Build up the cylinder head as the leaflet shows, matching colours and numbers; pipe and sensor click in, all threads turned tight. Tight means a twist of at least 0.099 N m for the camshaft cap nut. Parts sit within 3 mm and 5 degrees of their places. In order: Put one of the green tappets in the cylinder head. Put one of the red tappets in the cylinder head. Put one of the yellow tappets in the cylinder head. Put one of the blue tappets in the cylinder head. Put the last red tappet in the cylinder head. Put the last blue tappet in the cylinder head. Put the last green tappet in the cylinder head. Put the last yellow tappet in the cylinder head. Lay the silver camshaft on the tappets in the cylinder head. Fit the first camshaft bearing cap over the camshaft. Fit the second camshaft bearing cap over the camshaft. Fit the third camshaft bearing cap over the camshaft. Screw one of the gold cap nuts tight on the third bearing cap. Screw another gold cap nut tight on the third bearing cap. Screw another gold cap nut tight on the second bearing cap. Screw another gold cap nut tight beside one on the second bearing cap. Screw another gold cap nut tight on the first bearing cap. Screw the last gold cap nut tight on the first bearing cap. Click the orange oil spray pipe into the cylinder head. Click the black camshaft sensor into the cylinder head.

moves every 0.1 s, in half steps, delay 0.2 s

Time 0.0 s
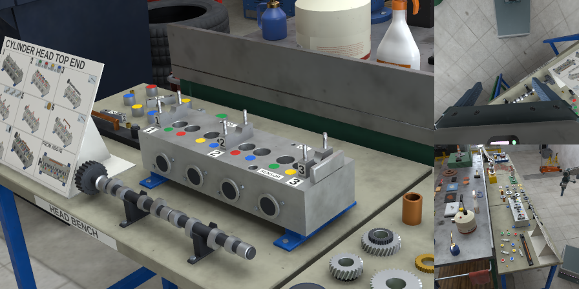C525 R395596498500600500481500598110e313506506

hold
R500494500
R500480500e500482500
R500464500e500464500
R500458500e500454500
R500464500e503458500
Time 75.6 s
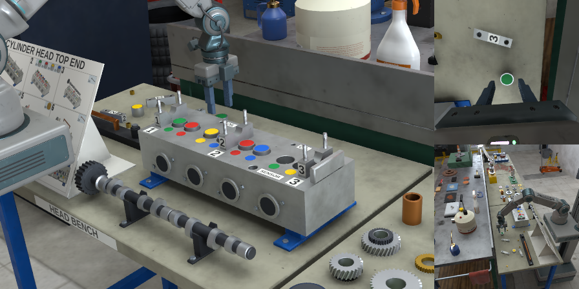C525 R488667651500600499571501570051e432546626

R499514501
hold
hold
hold
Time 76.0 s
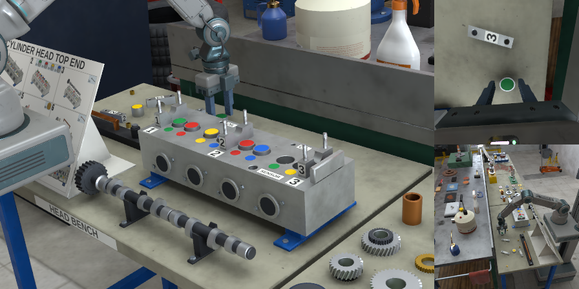C525 R488673651500600500571500570051e434549626

R500500500
hold
hold
R500500500500500500478
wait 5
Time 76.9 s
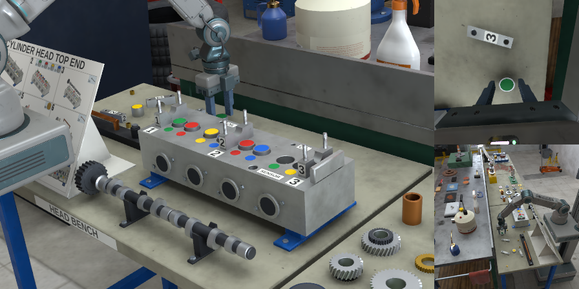C525 R488673651500600500571500570051e434549626

hold
hold
R500500500500500500494
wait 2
R502470496
R503440489
R509418466
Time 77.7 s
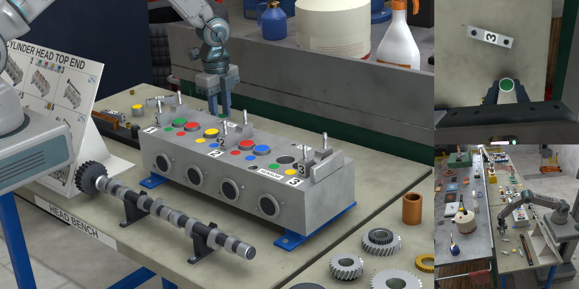C525 R488673651500600500571500570033e434549626

R519418441
R525424421
R528432413
R528438410
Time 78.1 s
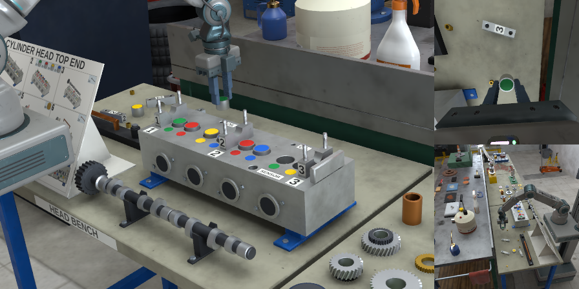C525 R491657643500600500571500570033e432538621

R529444406
R529450403497498500500
R531452402e506470439
R531456402e509474439
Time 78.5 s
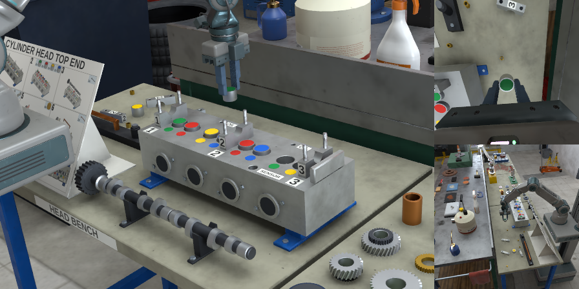C525 R495646626500600500571500570033e432528609

R531458399
R531460399
R532464398
R531468396
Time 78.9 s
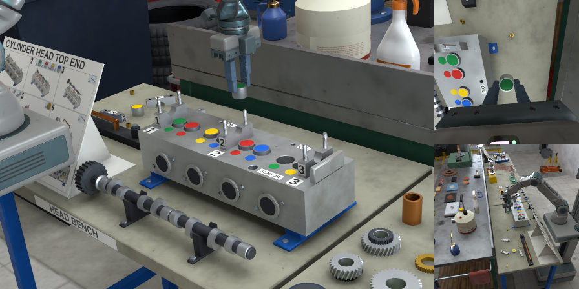C525 R502635602500600500571500571033e433522597

R532472395
R532474395
R532478395
R534484393
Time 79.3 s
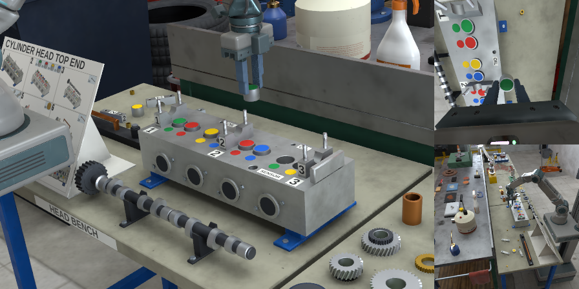C525 R508629580500600500571501571033e435520586

R534490393
R534502393
R531514396
R529536406
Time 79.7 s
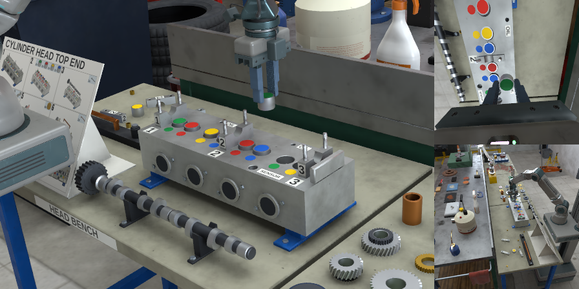C525 R514626558499600500571501571033e439522575

R525556419
R515566449
R508560479
R501534499
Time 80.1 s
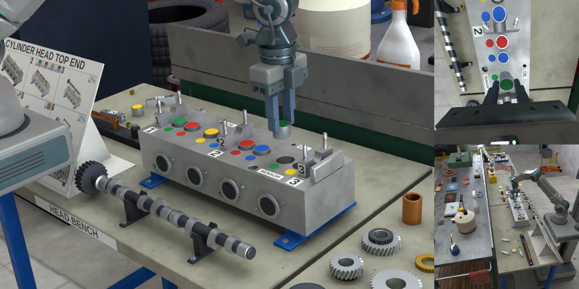C525 R519634539499600500571501571033e447530565

R500512500
hold
hold
hold
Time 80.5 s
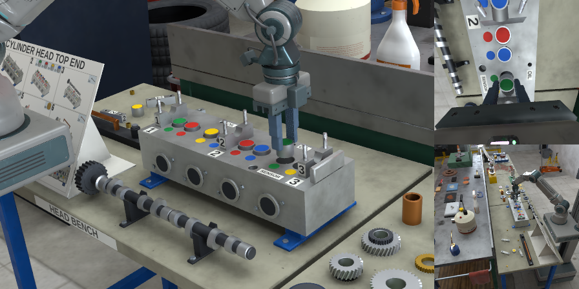C525 R520641538500600499571501571033e451534564

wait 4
R499508501
R499516501500502500500
R499520501
R500518500
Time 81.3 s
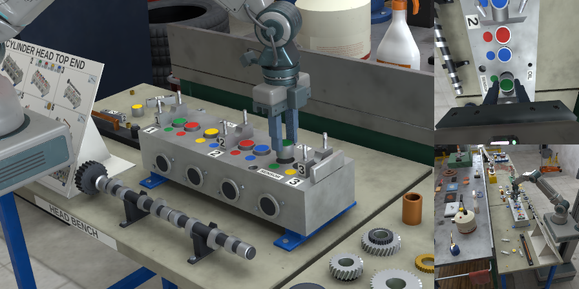C525 R520642538500600499571501571033e451534564

R499524501
R500528500
R500520500
hold
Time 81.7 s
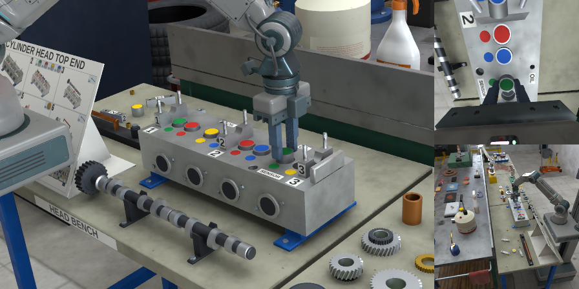C525 R520646538500600499571501570033e452537564

hold
R500500500500500500518
hold
hold
